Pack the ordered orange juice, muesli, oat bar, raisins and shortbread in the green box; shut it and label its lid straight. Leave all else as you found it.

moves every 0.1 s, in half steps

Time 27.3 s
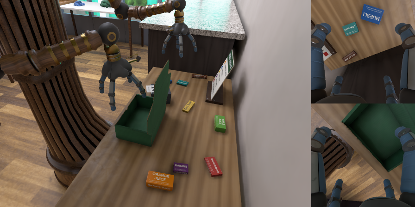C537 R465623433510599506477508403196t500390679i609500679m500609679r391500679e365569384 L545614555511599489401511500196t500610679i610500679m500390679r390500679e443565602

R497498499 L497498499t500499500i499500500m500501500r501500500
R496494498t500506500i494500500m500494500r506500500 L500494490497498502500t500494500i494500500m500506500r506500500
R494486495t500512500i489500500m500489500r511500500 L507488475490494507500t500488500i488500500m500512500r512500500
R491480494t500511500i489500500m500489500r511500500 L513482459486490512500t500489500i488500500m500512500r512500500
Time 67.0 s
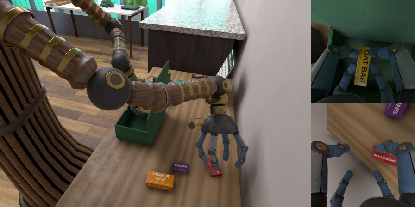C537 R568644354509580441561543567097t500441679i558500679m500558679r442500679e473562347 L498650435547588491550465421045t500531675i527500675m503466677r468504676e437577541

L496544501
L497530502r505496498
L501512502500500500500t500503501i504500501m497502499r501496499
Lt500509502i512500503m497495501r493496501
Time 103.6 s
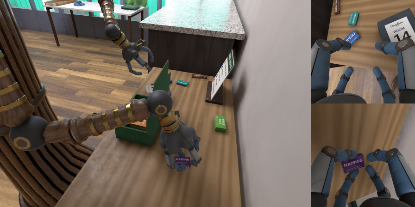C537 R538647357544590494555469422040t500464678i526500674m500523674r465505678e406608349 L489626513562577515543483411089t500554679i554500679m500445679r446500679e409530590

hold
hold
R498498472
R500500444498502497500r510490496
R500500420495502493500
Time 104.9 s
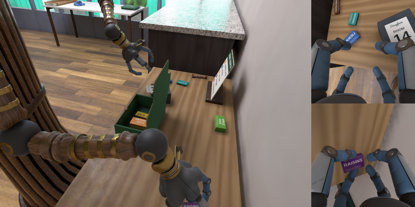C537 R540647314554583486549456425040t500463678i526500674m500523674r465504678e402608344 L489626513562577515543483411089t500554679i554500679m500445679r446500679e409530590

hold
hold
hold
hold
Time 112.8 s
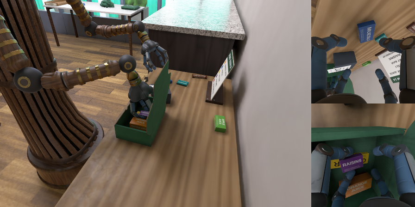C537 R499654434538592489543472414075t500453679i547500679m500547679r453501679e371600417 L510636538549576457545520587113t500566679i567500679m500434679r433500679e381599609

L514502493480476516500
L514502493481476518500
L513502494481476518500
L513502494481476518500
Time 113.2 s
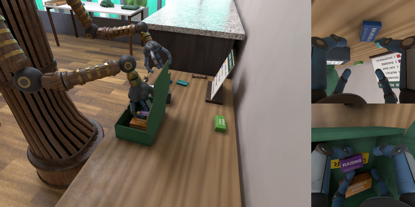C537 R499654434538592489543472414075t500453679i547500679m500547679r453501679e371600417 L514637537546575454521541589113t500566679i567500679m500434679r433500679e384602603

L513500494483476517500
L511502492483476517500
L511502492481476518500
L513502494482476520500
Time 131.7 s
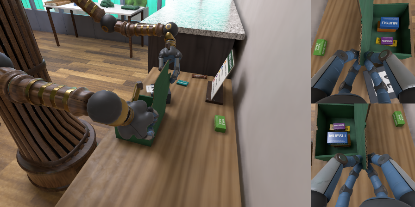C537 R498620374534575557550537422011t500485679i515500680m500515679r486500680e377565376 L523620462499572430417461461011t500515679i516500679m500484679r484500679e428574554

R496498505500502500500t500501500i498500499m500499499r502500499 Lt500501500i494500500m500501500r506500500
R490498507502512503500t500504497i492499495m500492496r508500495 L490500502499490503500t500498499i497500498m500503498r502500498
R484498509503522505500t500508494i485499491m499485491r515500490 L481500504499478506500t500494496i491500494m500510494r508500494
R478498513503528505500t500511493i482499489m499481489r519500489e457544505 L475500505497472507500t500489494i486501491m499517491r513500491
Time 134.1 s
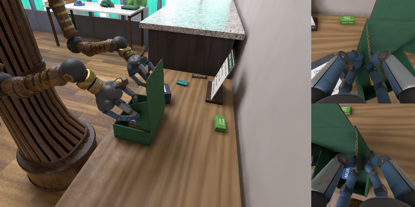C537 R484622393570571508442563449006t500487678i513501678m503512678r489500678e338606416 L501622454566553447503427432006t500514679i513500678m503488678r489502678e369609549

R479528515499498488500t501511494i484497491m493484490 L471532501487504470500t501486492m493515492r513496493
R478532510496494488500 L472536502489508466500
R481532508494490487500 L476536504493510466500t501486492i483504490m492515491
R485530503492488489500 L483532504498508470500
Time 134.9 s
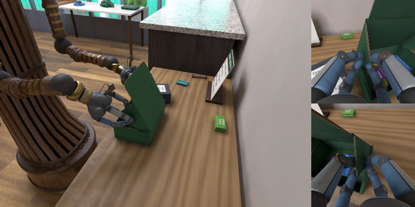C537 R477630395580560507455567440005t500488678i513501678m503512678r489500678e326610428 L495631456578520440472427438006t500514679i513500678m502489678r489502678e350611550

Lt501486491m491514491
R498498501500500500500 Lt501485491i484506490r513494492
Lt501485491m490514491
Rt501510494m490484490 L498506497t501485491m490514492
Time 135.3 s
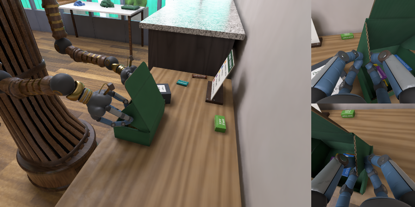C537 R477630395580559506455567440005t500488678i513501678m503512678r489500678e326610428 L495631456578520440472427438006t500514679i513500678m502489678r489502678e350612550

Rt501510494m489484490 Lt501485491
R501500502t501509495i486496492m492486491r513503492 Lt501485491i484506490m489514492
R501504504501498502500t500504498i494498497m496494497r506501497 Lt502485491
R502506506502496503500t500499500i501500500m500501500r499500500 Lt502485491i484507490r512493493
R502508506i501500500r499500500 Lt502485491
Rt500498500i502500500m500502500r498500500 Lt502485491
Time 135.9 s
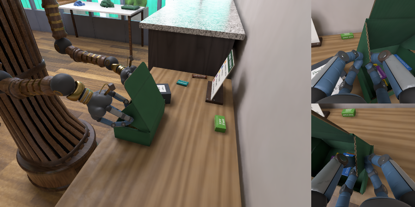C537 R477630395580560507455566440008t500486678i514501679m503514678r488499679e326610428 L495631456578521440472427438006t500514679i513500678m502489678r488502678e350611550

Rt500498500i502500500m500502500r498500500 Lt502485491i484508490r513493492
Rt500495500i504500500m500504500r495500500 Lt502485491
Rt500491500i510499500m498511500r489500500 Lt502485491
Ri512498500m497512500 Lt502484491
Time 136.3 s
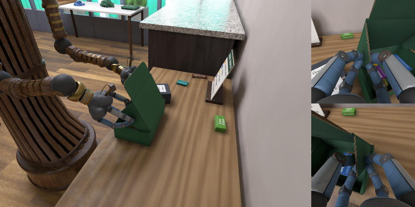C537 R477631395579560508455566440014t500483678i517502678m503517678r485499679e327610427 L495631456578520440472427438005t500514679i513500678m502489678r488502678e349612550

R498498501i510498500m496511500 Lt502484491r513492492
Rt500498501i503499501m498503501 Lt502484491
Ri499500501m500499501 Lt502484490i484509490
Lt502484490
R498498504t500499500 Lt502484490
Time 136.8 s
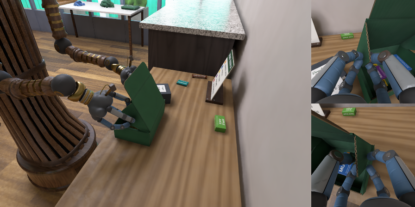C537 R477631395579560508455566440031t500476679i526500679m500526679r476499679e327610427 L495631456578520440472427438005t500514679i513500678m502489678r488502678e349611550

Lt502484490
R493500505 Lt502484490
R488498504 Lt502484490
R479498505 Lt502484490
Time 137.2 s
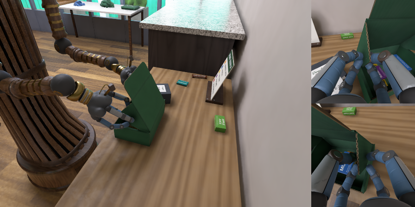C537 R476631396579561508455566440031t500475679i525500679m500525679r476499679e326610429 L495631456578520440472427438005t500514679i513500678m502489678r488502678e349611550

R471498508 Lt502484490r513491492
R462498512 Lt502484490
R453498513t500499500i501500500m500501500r498501500 Lt502484490
R446498499t500493500i507500500m500507500r492501500 Lt502484490
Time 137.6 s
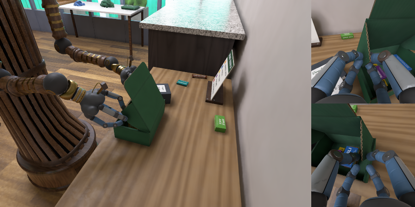C537 R469631398579560508455566440031t500475679i525500679m500525679r476499679e320611436 L495631456578520440472427438005t500514679i513500678m502489678r488502678e349611550

R442496477500498500500t500488500i512500500m500512500r487500500 Lt502484490
R462484453499494506500t500484500i517500500m500517500r483500500 Lt502484490
R494470431497490509500t500484500i517500500m500517500r483500500 Lt502484490
R527458427495486513500 Lt502484490
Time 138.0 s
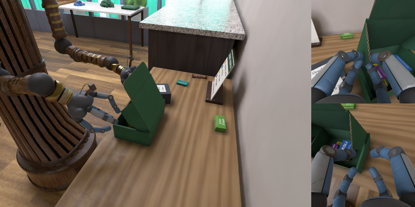C537 R460627388577563510456564437063t500458679i541500679m500541679r459500679e320611433 L495631456578520440472427438005t500514679i513500678m502489678r488502678e350611550

R554448441493482515500 Lt502484490
R567438460490480514500 Lt502484490
R573430476486480515500 Lt502484490
R575424492483478514500 Lt502484490
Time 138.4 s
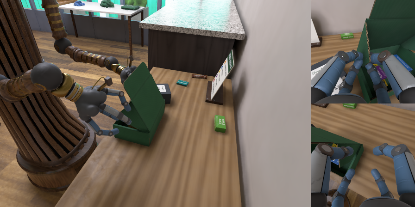C537 R474615378567572516459554426075t500453679i547500679m500547679r453500679e339604409 L495631456578521440472427438005t500514679i513500678m502489678r488502678e349611550

R574420505482476513500 Lt502484490
R566422518482474513500 Lt502484490r512490492
R558422528482474513500 Lt502484490
R551426538481472511500 Lt502484490
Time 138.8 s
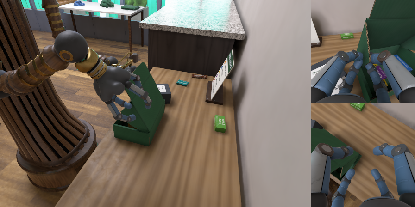C537 R489598381556581517470539413075t500453679i547500679m500547679r453500679e360589393 L495631456578521440472427438005t500513679i513500678m502489678r488502678e349611550

R545430547480472509500 Lt502484491r512490493
R537436553480474509500e569436474 Lt502484491
R531442559480474509500e564438480 Lt502484491
R525450563479472508500 Lt502484490
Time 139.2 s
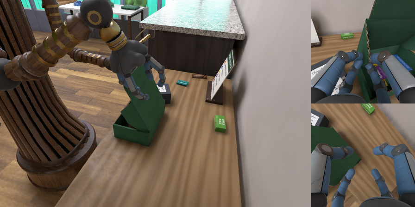C537 R497586391547587515485525404075t500453679i547500679m500547679r453500679e375575387 L495631456578520440472427438005t500513679i513500678m502489678r488501678e349612550

R519454570479472508500 Lt502484490
R511462572480472509500 Lt502484490
R506470576480472509500 Lt502484490
R503482578479472508500e540466516 Lt502484490
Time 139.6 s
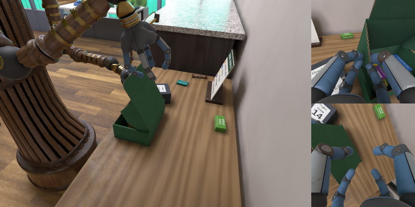C537 R501577408537592509508506401075t500453679i547500679m500547679r453500679e386566389 L495631456578520440472427438005t500513679i513500678m502489678r488501678e349612550

R500490580479474508500e536470517 Lt502484490
R497502583479474508500e533476523 Lt502484490
R494514582479474508500e529482528 Lt502484490
R493524578480474509500 Lt502484490
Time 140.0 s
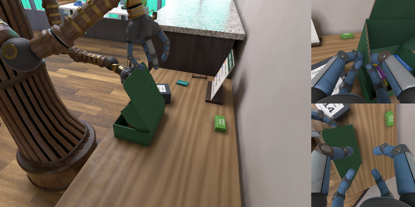C537 R500578426531595499529490405075t500453679i547500679m500547679r453500679e393561394 L495631456578521440472427438005t500513679i513500678m502489678r488501678e349611550

R494530572481474508500 Lt502484490
R496526557486478507500 Lt502484490
R498514536490486507500 Lt502484490
R498504518496492505500 Lt502484490
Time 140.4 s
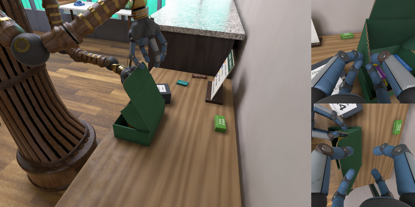C537 R500583438526596492545481413075t500453679i547500679m500547679r453500679e398559399 L495631456578520440472427438005t500513679i513500678m502489678r488501678e349611550

Lt502484490
Lt502484490
Lt502484490
Lt502484490
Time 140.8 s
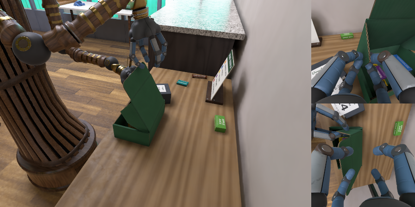C537 R500583438525597493546482413075t500453679i547500679m500547679r453500679e398559400 L495631456578521440472427438005t500513679i513500678m502489678r488501678e349611550

Lt502484490
Lt502484490
R501500502 Lt502484490i485509491
Lt502484490
Lt502484490
Lt502484490
Lt502484490
R496500501 Lt502484490
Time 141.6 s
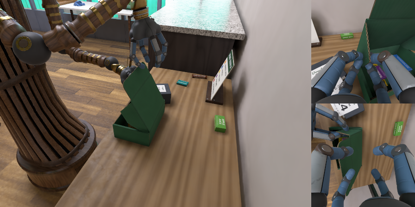C537 R500584438525597493546482413075t500453679i547500679m500547679r453500679e398559400 L495631456578520440472427438005t500513679i513500678m502489678r488501678e349611550

R487508502 Lt502484490
R481516504500502500500 Lt502484490
R479518505 Lt502484490
R476520504500502500500 Lt502484490
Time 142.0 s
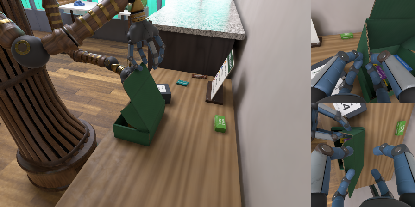C537 R497586439525597493545482413075t500453679i547500679m500547679r453500679e396562400 L495631456578520440472427438005t500513679i513500678m502489678r488501678e349611550

R471524508 Lt502484490
R466532511e478526496 Lt502484490
R466538511 L500502500500502500500t502485490
R468544510 L502498499t502485490m489515491r513491492
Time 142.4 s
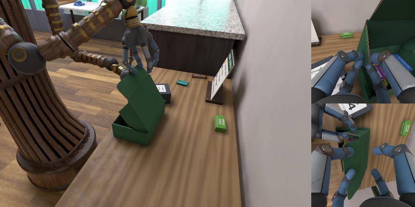C537 R490593441525597493545482412073t500455678i547500679m500547679r453500678e390568399 L494632456577521440472427438005t500513679i512500678m502488679r488500678e349611550

R476548507t500497501 Lt502485491
R482550505t500495502 Lt502486491m490516490
R490548502t500494502 Lt502486491
R496540501t500494502 Lt502486491r513493492
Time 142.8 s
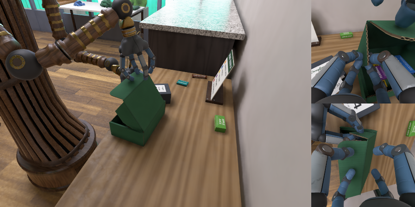C537 R487603442525597493545482412073t500455678i547500679m500547679r454500678e385574400 L494632456577521440472427438005t500512678i512500678m501488679r488500678e349611550

R497530499t500494502 Lt502486491
R499518498499500498500r497499502e495502496 Lt502486491
R495500493r494498503 Lt502486491
R491486484t500501499r493497503 Lt502486491
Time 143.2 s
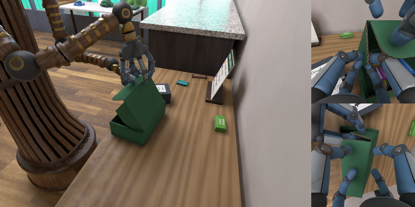C537 R487606441525597492545481412078t500449680i547500679m500547679r457501677e384575400 L495632456577521440471427438005t500512678i512500678m501488679r488500678e350611550

R487474468t500502499r492498503 Lt502486491
R485470450t500503499r493499502 Lt502486491
R481478438r494501502 Lt502486491
R479490434t500502500r496501501e476502466 Lt501490494i491504495m496511494r508496495
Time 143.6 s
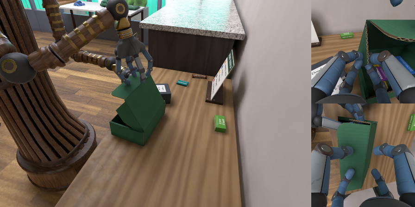C537 R484600431525597492545481412076t500452679i547500679m500547679r451498680e381576395 L495632456577521440472427438005t500512678i512500678m501488679r488500678e350611550

R479502439e474504469 Lt500498499i498501499m498503499r502499499
R482510449r497501500e475508478 L494498499t500501500i501500500m500499500r499500500
R486514469 Lt500502500i501500500m500498500r498500500
R490512482t500499500r497502501 L497498499i502500500m499498500r498499500
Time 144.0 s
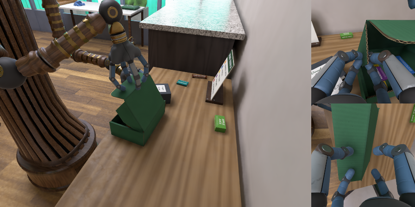C537 R480602420525597493545482412075t500453679i547500679m500547679r452499679e375577390 L495632456577521440471427438009t500514679i514499679m502486679r487500678e349611550

R497508492r497502501 L497498499t500502500i502501500m499498500r497499500
L494500499t500507500i507501500m499492499r493500500
L490500502t500513500i515501500m498486499r488500501
L483500504t500514500i520501499m498481498r486500500
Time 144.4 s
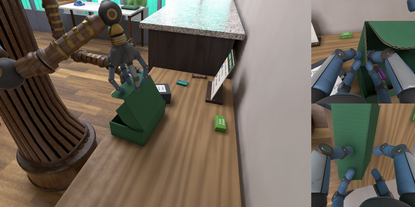C537 R480603419525597492545482412076t500452679i547500679m500547679r452499679e374578390 L494632456577521440471427438023t500521679i520500678m501479678r480500678e349611550

Rr497503501 L477498509i512500500m499488500
L470500509501498502500i504500501m500495501r493500500
L465504505507496507500
Rt500501500 L467506501511492512500m500502501
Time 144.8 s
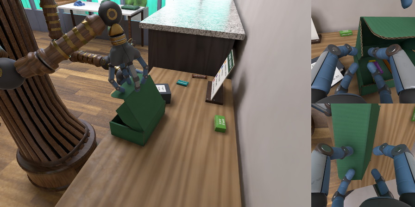C537 R480603419525597492544482412076t500452679i547500679m500547679r452500679e374578390 L487632457577524441474428436043t500531679i532500679m500468679r470500678e342612550

L462510502514486517500e468498478
L455510502518484519500m500501500
L448510502519482521500
L450510501518482522500
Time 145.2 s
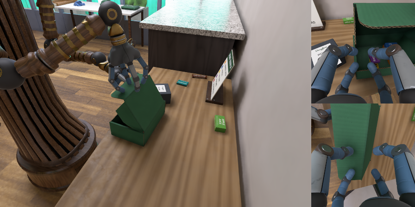C537 R480603419525597492544482412075t500453679i547500679m500547679r452500679e374578390 L478635458578542454492434425042t500531679i531500679m500469679r469500679e334611545

L461508503514486517500
Rt500499500 L473506504511490512500
L484504501507494507500
hold
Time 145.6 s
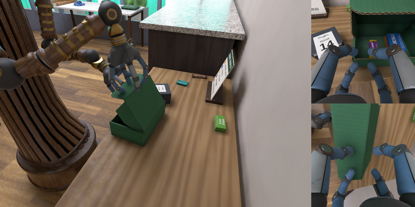C537 R480603419525597492544482412075t500453679i547500679m500547679r452500679e374578390 L472637458577553465504440420042t500531679i531500679m500469679r469500679e332610543

hold
Rr498501501
hold
L501506504500502500500
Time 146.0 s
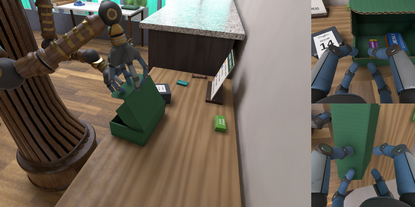C537 R480603419525597492544482412075t500452679i547500679m500547679r452500679e374578390 L472638458577553465504441420042t500531679i531500679m500469679r469500679e333610543

L506522508500510500500
L508534511500514500500
L509538513498512501500
R496502505499502498500 L504536509498510501500
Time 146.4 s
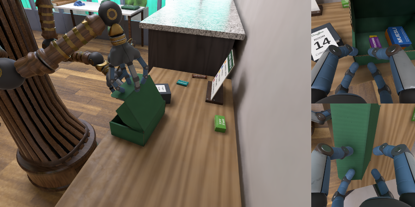C537 R480603419525597492544481412075t500452679i547500679m500547679r452500679e374578390 L474645460573553458498440420042t500531679i531500679m500469679r469500679e333611544

R490504507499506496500r499501501 L498534508
R484506511499510496500 L493530505
R480510514499514496500 L496524501501500502500i496495499
R485516513499512496500r499499501 L497522499t500498499i496493499
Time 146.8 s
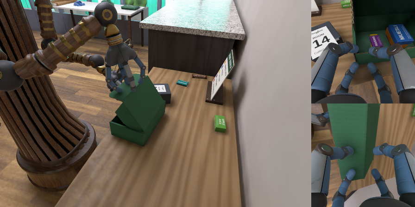C537 R476604421527596489536480409075t500453679i547500679m500547679r452502679e372581392 L474647461574551457495439421046t500534680i535507680m500469679r469500679e332610545

R496528505498506497500r499498501 Lt500494498i491493497m500506498r505500498
R506536501497502495500 Lt500492497i489493496m500508497r507500497
R508540502496500491500r500498500
R504540502496500488500e470522506 L496520498
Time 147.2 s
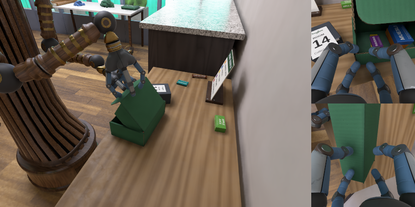C537 R476611421530594486534476409075t500452679i547500679m500547679r449500680e368585394 L474647461575550456495439421038t500534679i535507679m500476676r475500676e332610545

R501544502r503499500
R499546503
R498550504r504500499
R497548502498498494500r504501499
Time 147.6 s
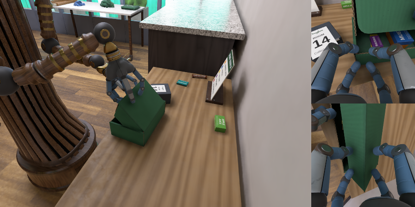C537 R476621421532593486533475409076t500452679i547500679m500547679r451498679e362589396 L474647461575550456495439421037t500534679i534507679m500477676r476500676e332610545

R495542503498498490500r504502499
R495532503496500488500e466522511
R497520502r503503500
Rt500501500
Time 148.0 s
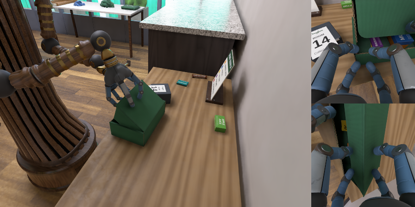C537 R475626422538591484531471410076t500452679i548501679m501548679r452498679e356594398 L474647461575550456495439421037t500534679i534507679m500477676r476500676e332610545

hold
Ri499499500m499499500r503504500
Rr503504499
R501504502m498499500
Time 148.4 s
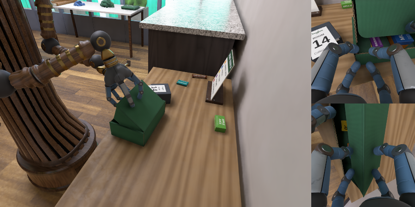C537 R475626422538591484531471410076t500453679i548501679m501548679r453499679e356594398 L474647461575550456495439421037t500534679i534507679m500477676r476500676e332610545

R498510504498500497500i499498500
R493516505497500492500
R489522505495498489500i498498499
R487526506495498489500
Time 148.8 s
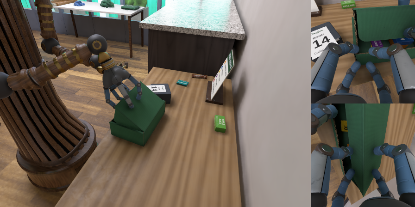C537 R473629422544588481529466411076t500453679i549501679m501549679r453500679e350597401 L474647461575550456495439421037t500534679i534507679m500477676r476500676e332610545

R486526507496500491500m497498499r502504499
R486526507497500492500i497497499
R487522506497500495500i496496499m496496499
R490518507t500499500 L494516499t500496499i494496498
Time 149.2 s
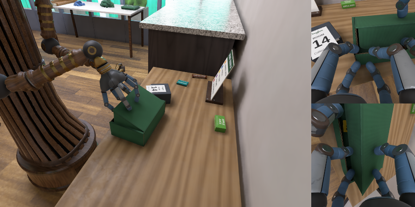C537 R471634423549585479527462411077t500453679i549501679m501549679r452501679e342602406 L474647461575550456495439421037t500534679i534507679m500477676r476500676e332610545

R493512505m495495499 L496504501t500499500i499499500
R495506503r504503499 L491494508t500501500i501500500m500499500r499500500
R495504503i495496499 L482486523t500502500i502500500m500498500r498500500
R492504506502498503500t500501499m496495499r504502499 L474482530504502499500m500497500r497500500
